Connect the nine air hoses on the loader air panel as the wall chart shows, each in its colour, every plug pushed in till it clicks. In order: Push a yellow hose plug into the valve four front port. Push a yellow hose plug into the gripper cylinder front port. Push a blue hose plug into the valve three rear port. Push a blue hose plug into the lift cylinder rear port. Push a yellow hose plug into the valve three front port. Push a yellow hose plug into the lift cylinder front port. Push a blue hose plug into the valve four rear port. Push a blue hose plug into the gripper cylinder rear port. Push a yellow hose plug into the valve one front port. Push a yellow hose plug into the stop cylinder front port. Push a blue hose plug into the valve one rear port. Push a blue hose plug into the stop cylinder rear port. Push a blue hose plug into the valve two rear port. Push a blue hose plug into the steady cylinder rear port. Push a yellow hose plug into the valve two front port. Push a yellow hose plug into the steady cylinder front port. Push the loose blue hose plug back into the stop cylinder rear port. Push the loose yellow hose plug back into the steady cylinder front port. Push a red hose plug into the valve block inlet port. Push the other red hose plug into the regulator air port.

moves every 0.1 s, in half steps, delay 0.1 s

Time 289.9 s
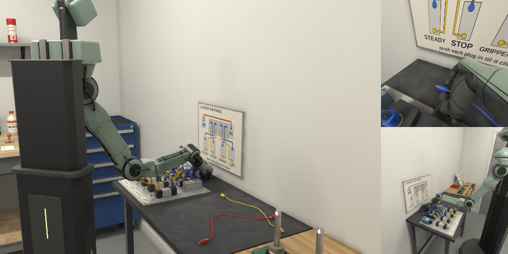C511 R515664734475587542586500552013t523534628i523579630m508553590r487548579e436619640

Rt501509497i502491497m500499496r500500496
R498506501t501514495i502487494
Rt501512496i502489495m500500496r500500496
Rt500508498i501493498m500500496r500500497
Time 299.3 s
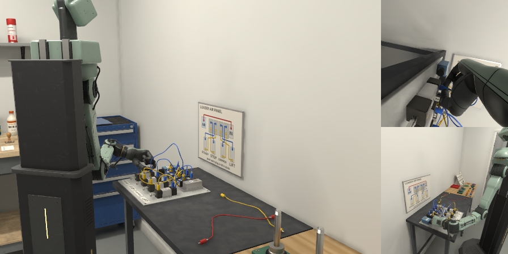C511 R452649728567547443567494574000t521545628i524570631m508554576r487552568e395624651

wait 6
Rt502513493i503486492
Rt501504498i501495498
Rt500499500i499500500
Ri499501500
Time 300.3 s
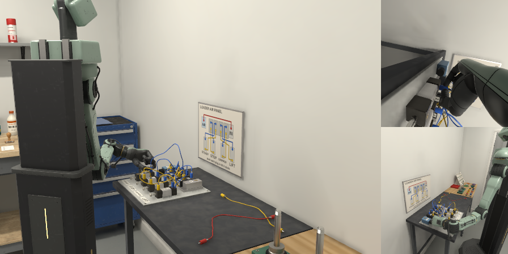C511 R452649728567547443567493574000t520543628i524571631m508554576r487552568e395624651

Rt500499500i500501500
Rt500499500i500501500
Rt501496500i500503500
Rt501492501i499507500m500499504r500498504
R502500499t501491501i499508500m500498508r500499506
Rt501495500i499505499m500498509r500499506
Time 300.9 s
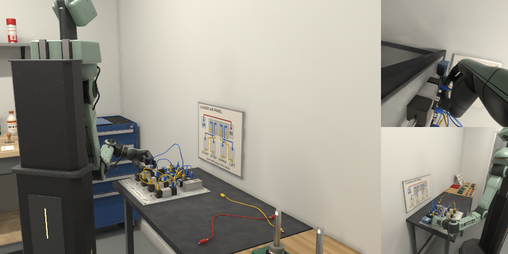C511 R452649728567547442568494573008t521538629i523577631m508553578r487551570e395624651

Ri500501500m500500507r500499506
Ri500499500m500500505r500498505
Rm500501504r500498505
Ri500499500
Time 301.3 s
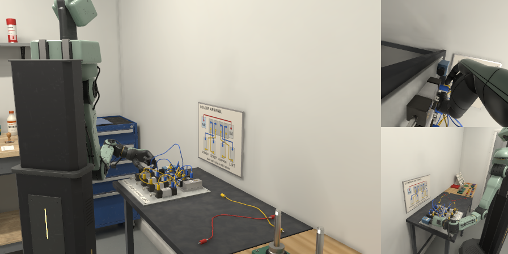C511 R453649728567547443568494573012t522534628i523579631m508552588r487549577e395624651

hold
R498498501
R496494505
R491488509
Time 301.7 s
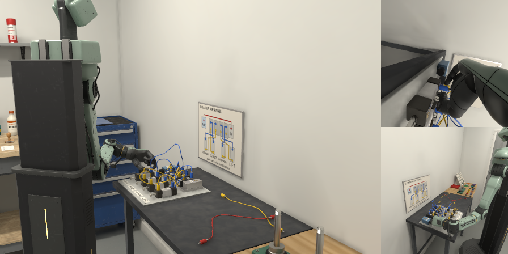C511 R452648728567547443567494574012t522534628i523579631m508553589r487548579e395624651

R488480511
R486464512
R490448507503500501500
R504434495510500506500
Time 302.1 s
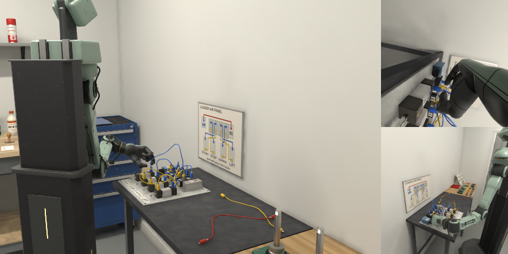C511 R449641730567548443567493574012t522534628i523579631m508553589r487548579e394622654

R520426483519500511500
R537432472526500516500
R547440465532500519500
R553442459534500519500
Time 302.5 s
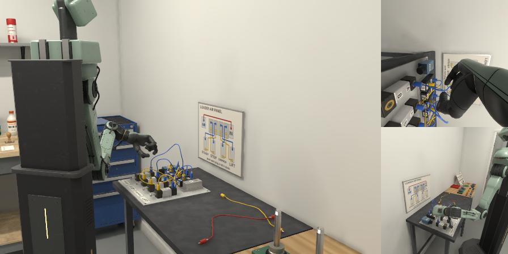C511 R456626725560566455568487572012t522534628i523579631m508553589r487548579e398625649

R564444449537500519500
R574446442539500518500
R579458439535502516500
R583472438528502515500
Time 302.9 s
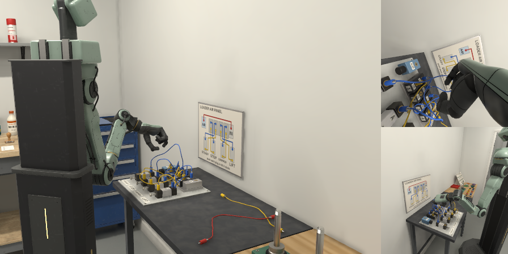C511 R472616714549584477571477567012t522534628i523579631m508553589r487548579e405627641

R583482438522502513500
R583492438519504511500
R584498435516506510500
R584500435516506510500
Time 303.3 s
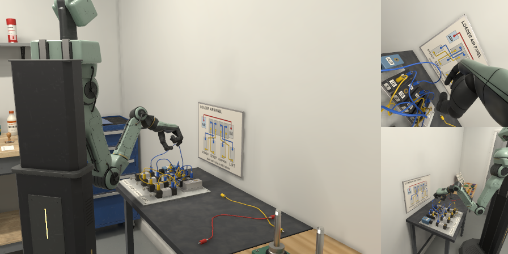C511 R490614700540591489575475561012t522534628i523579631m508553589r487548579e412628634

R583500438516506510500
R584500437516504510500
R584502437516504510500
R584506435517504511500
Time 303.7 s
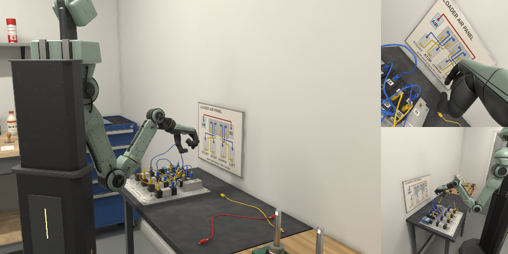C511 R509614687531595500579474555012t522534628i523579631m508553589r487548579e421627629

R584520435516504514500
R584536437518502518500
R580556441520500526500
R575574444523500531500
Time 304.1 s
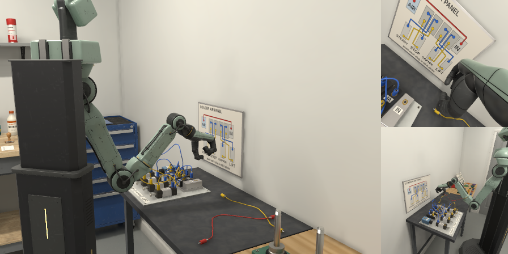C511 R527622673516598513583480551012t522534628i523579631m508553589r487548579e431625623

R566582449524500533500
R556576456525500532500
R550572461524502530500
R544574467522502529500
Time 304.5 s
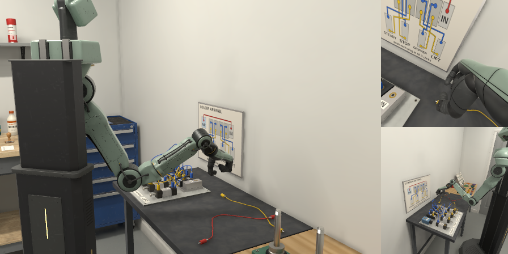C511 R539639663490594532587492549012t522534628i523579631m508553589r487548579e441621616

R536576475520504526500
R525574483514504518500
R512566492506502508500
R502550499
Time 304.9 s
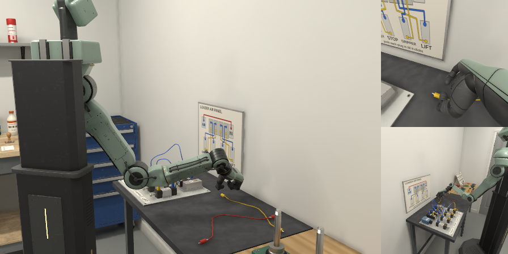C511 R545655659477587543588500547012t522534628i523579631m508553589r487548579e448618612

R498534501500502500500
R499518503
R498508501
hold
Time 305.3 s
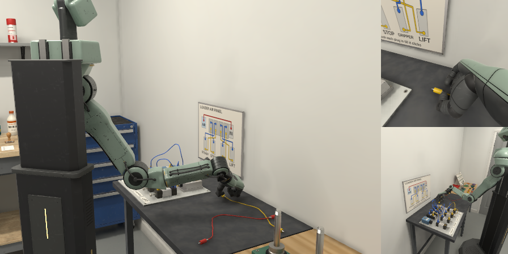C511 R544659660477587543589500546012t522534628i523579631m508553589r487548579e447618612

hold
R499500503
R496506509
R491512513
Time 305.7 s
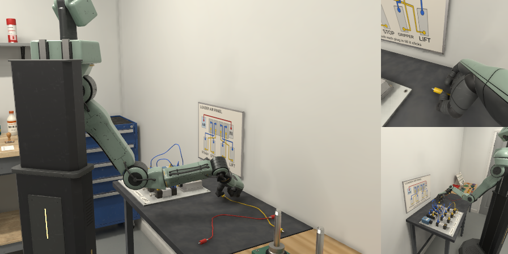C511 R544660660478587543589500546012t522534628i523579631m508553589r487548579e447618612

R491518513
R493520513t500501501i500498500
R496518509t500501500i500498499
R499512503t501505499i501495498m500500498r500500498
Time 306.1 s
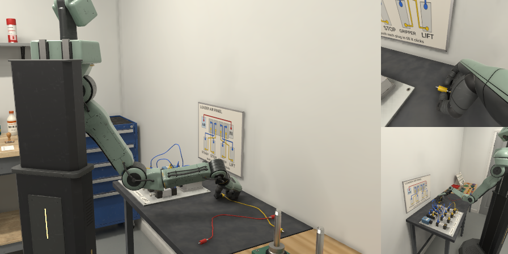C511 R543664663478587543589500546011t522535629i523577631m508553589r487548579e445619614

R500506500t500502500i500497500m499500500r500500501
Rt499503501i500496501r500500501
Rt499502501i500496501
Ri500495500m500500501
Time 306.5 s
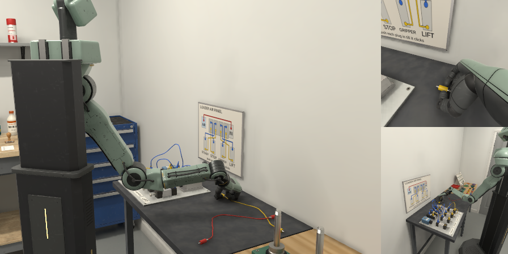C511 R543664663478587543589500546006t523538629i524573631m507553589r487548580e445619614

Rt499503500i501495500
Ri501495500
Rt499499500i500499500
Rt500504498i501495497m500500498r500500498
